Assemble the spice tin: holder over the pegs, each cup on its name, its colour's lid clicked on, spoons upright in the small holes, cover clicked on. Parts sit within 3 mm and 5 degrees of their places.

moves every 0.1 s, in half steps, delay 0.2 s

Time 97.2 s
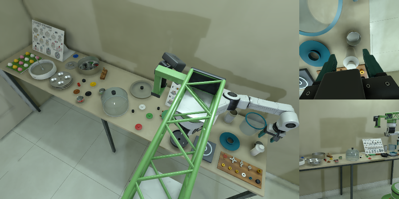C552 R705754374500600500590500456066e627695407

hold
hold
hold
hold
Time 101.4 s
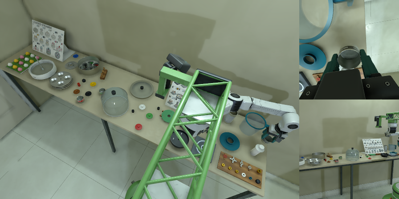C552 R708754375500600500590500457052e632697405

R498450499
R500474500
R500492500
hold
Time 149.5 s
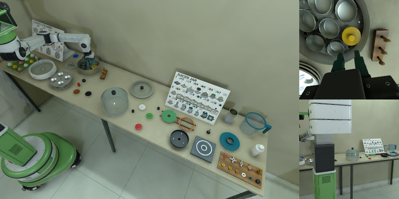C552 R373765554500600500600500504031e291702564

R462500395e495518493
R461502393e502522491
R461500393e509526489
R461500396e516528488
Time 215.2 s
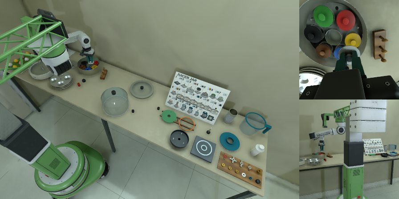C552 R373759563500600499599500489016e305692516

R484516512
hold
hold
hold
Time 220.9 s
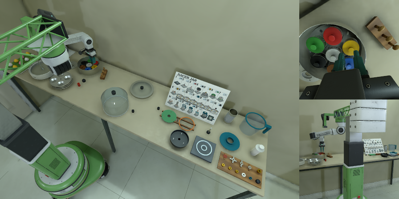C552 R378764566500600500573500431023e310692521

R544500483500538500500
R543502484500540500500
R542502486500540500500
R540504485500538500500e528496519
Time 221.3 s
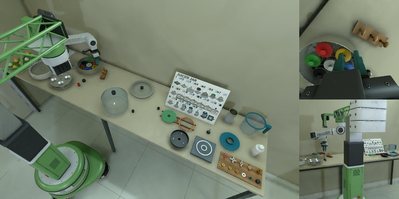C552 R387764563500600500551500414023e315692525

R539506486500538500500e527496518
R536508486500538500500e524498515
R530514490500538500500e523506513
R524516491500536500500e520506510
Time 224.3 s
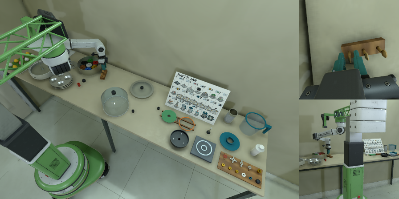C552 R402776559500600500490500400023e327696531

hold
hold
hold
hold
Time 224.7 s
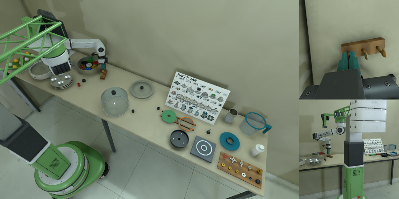C552 R402776559500600500490500400007e327696531

hold
hold
R500476500
R499450502
R492424503500498500500e485456502
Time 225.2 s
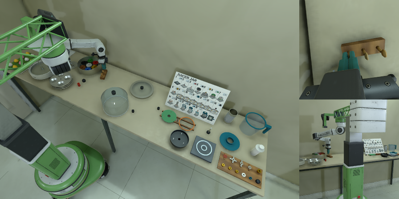C552 R402776559500600500490500400005e327696531

R480414504498496499500e476450497
R461422508498494499500e461452487
R440440511500494500500e452482473
R420462518500494500500e442508460
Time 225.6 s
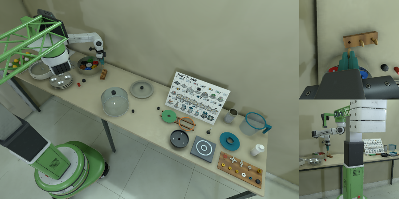C552 R399760560501600500492500400005e324688531

R405480520500494500500e437506453
R395494522500494500500e439496452
R394498521500494500500e440490450
R395500522499494502500e449498452
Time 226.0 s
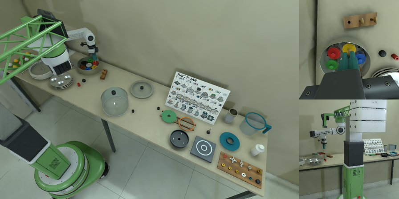C552 R382753564501600500497500400005e312687523

R395500522499494502500e456524448
R399504521502494501500
R406510519502496501500
R431516514500496500500
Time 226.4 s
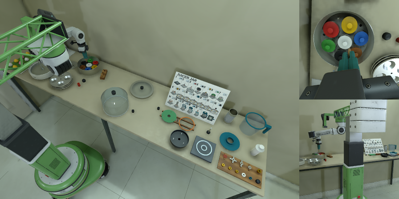C552 R359753568501600499501499400005e301688513

R458518508
R480512504502498501500
hold
hold
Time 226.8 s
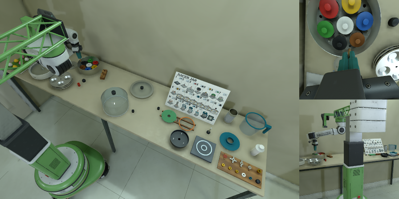C552 R346756571501600500504500400005e296690506

hold
R490516499
R481534497
R481550497
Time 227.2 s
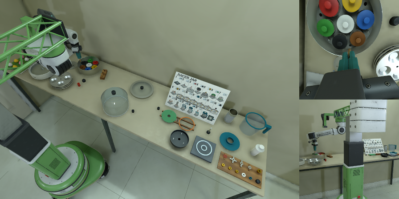C552 R346757571500600500504500400005e296690506

R489554498
R493548499
R498536499e503512500
R500520500
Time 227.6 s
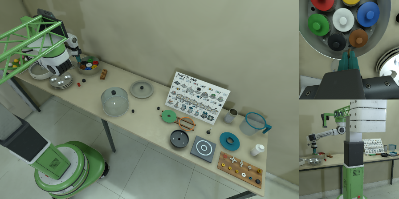C552 R343767571500600500504500400005e296696504

hold
hold
hold
R501502498
R501504498
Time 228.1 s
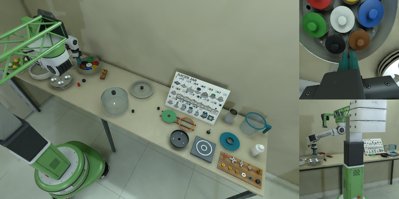C552 R342771571500600500504500400005e296698504

R500510500
R500514500
R500520500
R500522500
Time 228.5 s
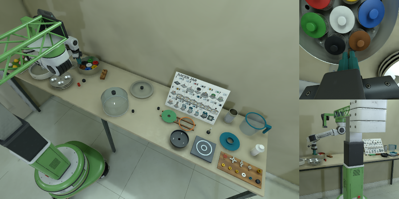C552 R342772571500600500504500400005e296698504

R501516498
hold
R498500499
hold
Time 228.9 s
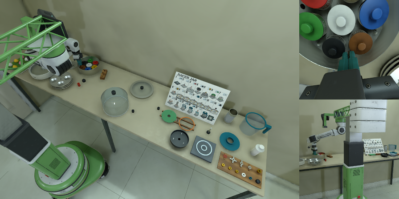C552 R343776571500600500504500400005e297701504

hold
R500500500500500500510
R500500500500500500507
hold
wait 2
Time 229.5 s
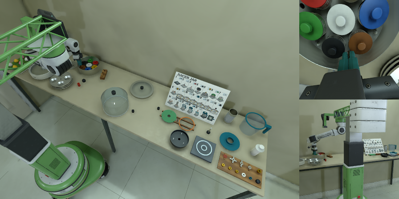C552 R342776571500600500504500400005e297701503

R500498500
hold
hold
hold
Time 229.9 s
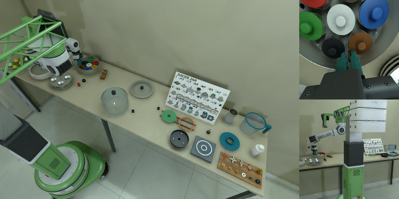C552 R342776571500600500504500400012e297701503

R500478500
R501456498
R512450495
R528458490498504499512
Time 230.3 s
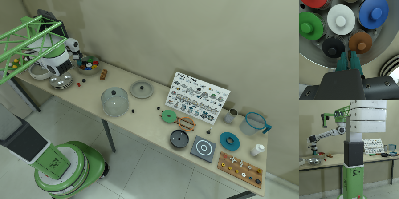C552 R342775571500600500504500400012e297700503

R555468479
R580476472500506500500e514490523
R597488465499506502500e523492534
R601494461499506502500
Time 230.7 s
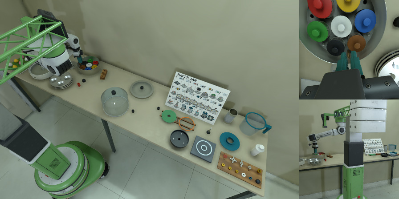C552 R348766568501600500502500400012e297696505

R604498461500506500500
R602500462500506500500
R602500462500506500500
R602502462500506500500e554510545
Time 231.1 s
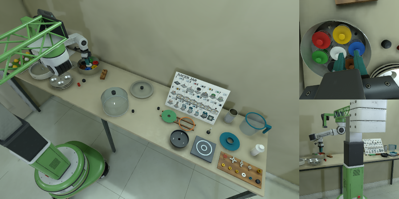C552 R369764561500600500498500400024e303697512

R597508463498506499500e557514542
R584516468498506499500e556516536
R559522478500506500500
R533524487
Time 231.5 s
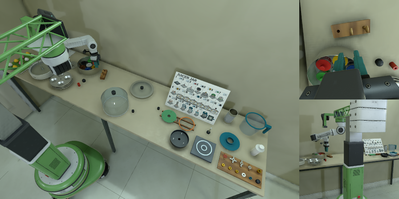C552 R388764554500600500494500400024e315699522

R514518493
hold
hold
hold
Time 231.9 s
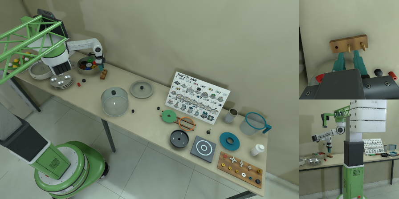C552 R399769549500600500491500400024e321703525

R500514500501502498500
R500528500
R500532500
R497524500
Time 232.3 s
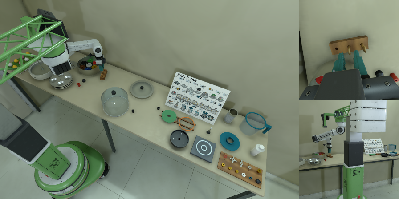C552 R400772549500600500490500400024e321703525

R498514499
hold
hold
R500500500500500500476
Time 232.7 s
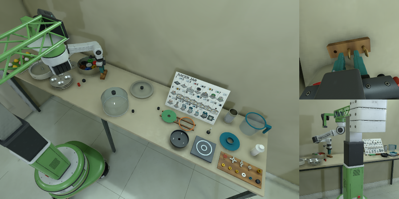C552 R399776549500600500490500401024e321706524

hold
hold
R500498500
hold
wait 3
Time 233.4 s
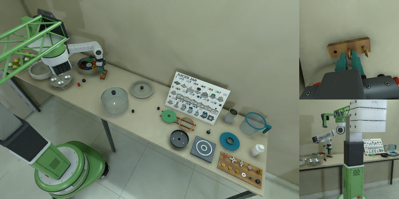C552 R399776549500600500490500400011e321706524

hold
hold
R500480500
R500462500
R500458500500504500500
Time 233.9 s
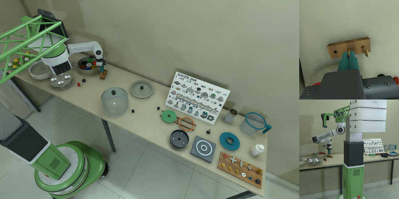C552 R399776549500600500490500400005e321706524

R498466499500510500500
R497460500500520500500
R493452502500528500500
R487450502500532500500
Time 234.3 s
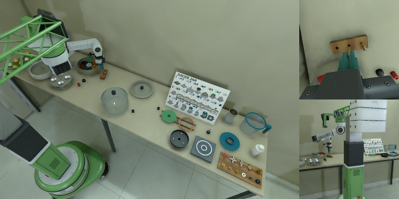C552 R399768549500600500487500401005e320702525

R480452504500534500500e480458501
R472460505500536500500
R465466507497538500500
R457476510497538500500
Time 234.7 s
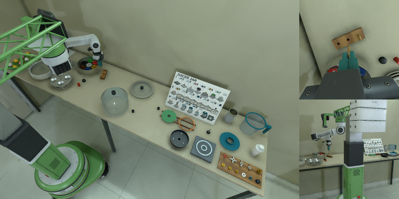C552 R397758550501600501465501406005e318695525

R448484513500536500500
R441494512501536498500
R438502512502536501500
R444508512502534501500e467490471
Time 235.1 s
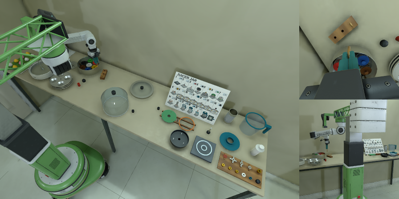C552 R388753552501600499441500420005e311690522

R454512510500532500500e473488476
R468514506500524500500e480494483
R482514503500516500500e491504489
R494508500500508500500
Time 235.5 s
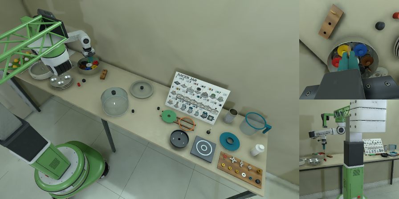C552 R376754555501600500422500437005e303687516

hold
hold
R500500500
hold
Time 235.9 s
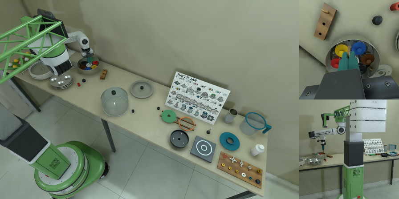C552 R374756555501600500418500443005e302688514

R500508500500502500500
R500524500
R500542500
R500556500
R500554500
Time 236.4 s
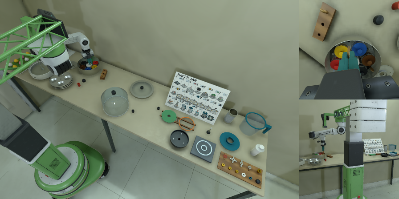C552 R374759555501600500417500444005e303689514

R500542500
R500524500
R500510500
hold
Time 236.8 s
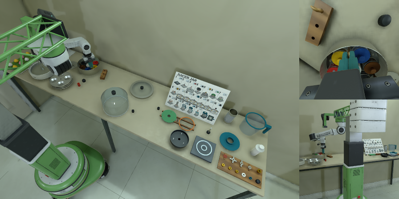C552 R374769555500600500417500444005e304696513

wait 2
R501500498
R501504498502500501500
R500510500
R500516500
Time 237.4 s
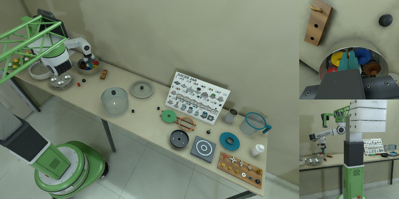C552 R374771555501600500417500444005e304697513

R500522500
R501524498
R500514500
R500504500
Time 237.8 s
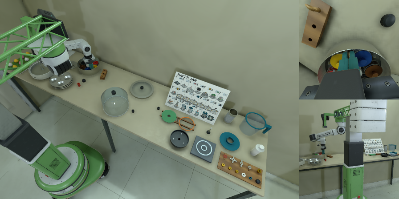C552 R374774555500600500417500444005e305698513

hold
hold
R500500500500500500510
R500500500500500500507
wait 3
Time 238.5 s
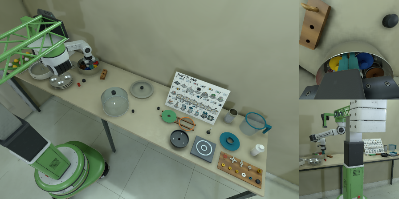C552 R374776555500600500417500444005e305699513

R500498500
hold
hold
hold
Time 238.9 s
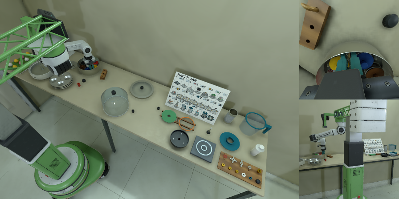C552 R374776555500600500417500444012e305699513

hold
hold
R500480500
R500464500498498499500e492474503
R500462500498496499500e496478505
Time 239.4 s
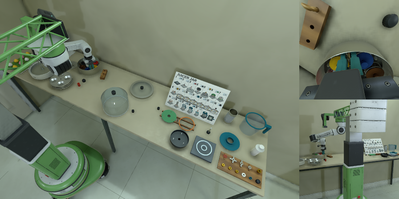C552 R374776555500600500417500444012e305699513

R503472497500490500500e496486502
R511476494500482500500
R519474487500472500512
R530478481500466500500
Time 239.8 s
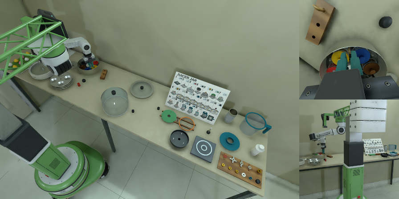C552 R374769555500600500421500439012e304695514

R537484476500464500500
R542490473500464500500
R545494470500464500500
R549498468500464500500
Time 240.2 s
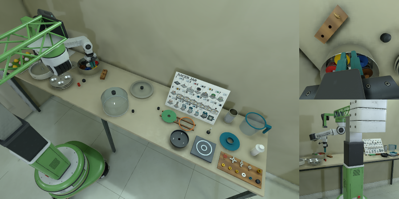C552 R381765551501600500438501422017e306696515

R548502470497462500500
R546504471498462499500
R542508473500464500500e529520515
R537514476500466500500e526520512
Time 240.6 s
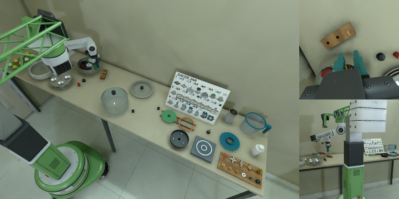C552 R391764545500600500461500408024e311700519

R528518480500468500500
R518520486500474500500
R508516494500482500500
R504510498
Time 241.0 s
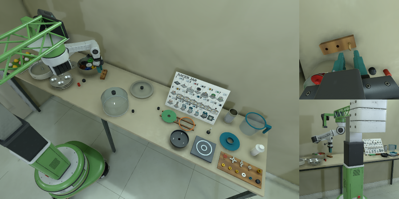C552 R398768540501600500485500401024e317705521

R502502501500498500500
R500500500
hold
hold
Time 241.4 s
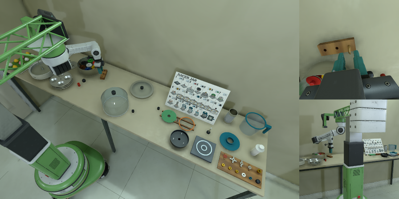C552 R399770540500600500491500400024e318707521

R500514500
R500528500
R498532499
R500526497
R500514500
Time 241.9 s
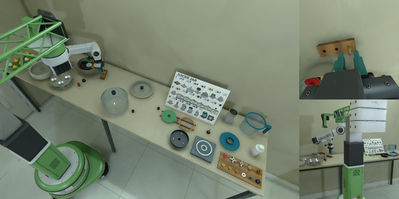C552 R398772540500600500491500400024e318709520

R500504500
hold
R500500500500500500476
R500500500
hold
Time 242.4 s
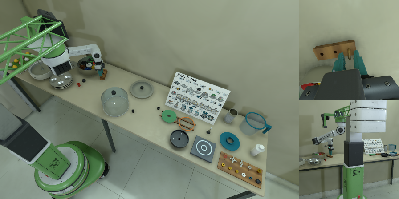C552 R398776539501600500491500400024e318711519

hold
hold
hold
hold
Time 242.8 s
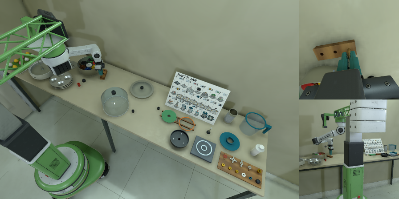C552 R398776539500600500491500400006e318711519

hold
R500478500
R500458500499498502500
R500454500499494502500
R499458502500488500500
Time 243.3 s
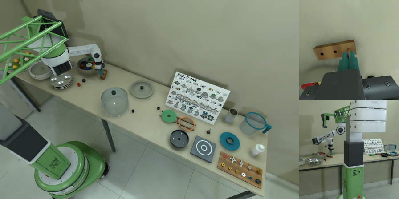C552 R398775539501600500491500400005e318710519

R496452507500478500500
R492444512500470500500e496476507
R487446523500464500500
R482452532500462500500
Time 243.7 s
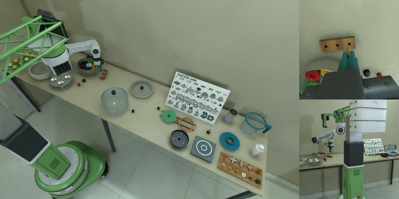C552 R398765540500600500500500400005e318707521

R477464544500462500500
R472472553500462500500
R467484562500462500500
R463492569500462500500
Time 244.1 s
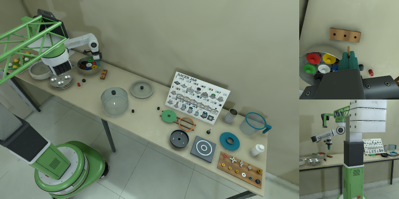C552 R395755547500600500527500404005e316702522

R461498572502464501500
R459500573502464501500e499488504
R460500576500462500500e502486507
R460500576500462500500
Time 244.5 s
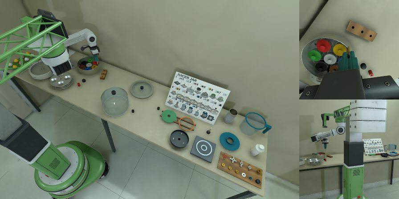C552 R387753561500600500552500415005e315701521

R461500572502462501500
R462502570502462501500
R465506567503464500500
R470510559503468500500
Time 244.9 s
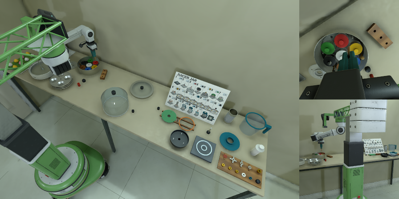C552 R378753577500600499574499432005e316699523

R478514540502474501500
R489516522500482500500
R495510509500490500500
hold
